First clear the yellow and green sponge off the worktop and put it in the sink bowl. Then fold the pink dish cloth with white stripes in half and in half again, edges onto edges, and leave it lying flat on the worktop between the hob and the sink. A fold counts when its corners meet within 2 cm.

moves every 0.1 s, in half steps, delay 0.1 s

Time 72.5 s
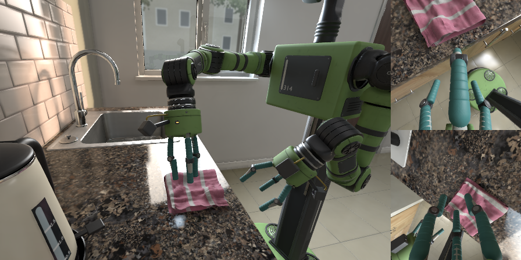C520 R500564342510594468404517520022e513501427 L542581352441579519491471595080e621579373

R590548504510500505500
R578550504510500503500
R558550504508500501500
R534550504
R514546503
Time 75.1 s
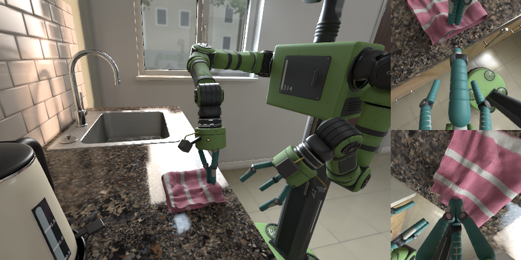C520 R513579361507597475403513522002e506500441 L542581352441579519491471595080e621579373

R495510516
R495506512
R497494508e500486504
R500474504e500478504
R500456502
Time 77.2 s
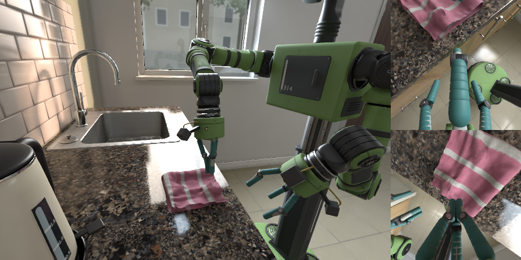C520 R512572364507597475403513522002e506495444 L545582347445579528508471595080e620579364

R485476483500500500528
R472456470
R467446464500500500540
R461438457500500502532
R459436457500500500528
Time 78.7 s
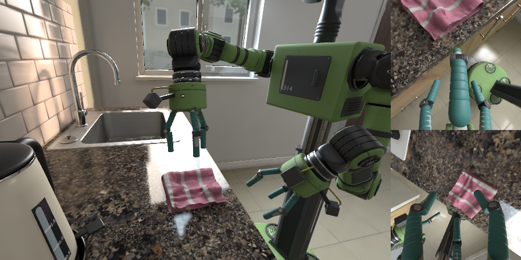C520 R498549348507597475403513521080e513491429 L545582346445579528508471595080e620579364

hold
hold
hold
hold
hold
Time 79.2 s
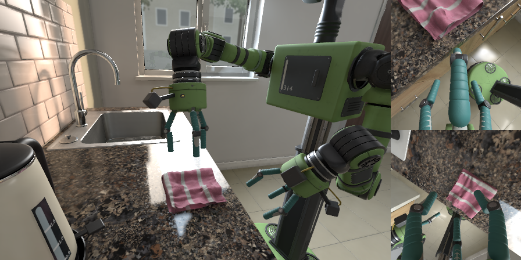C520 R498549348507597475403513522080e513491429 L545582346445579528508471595080e620579364

done
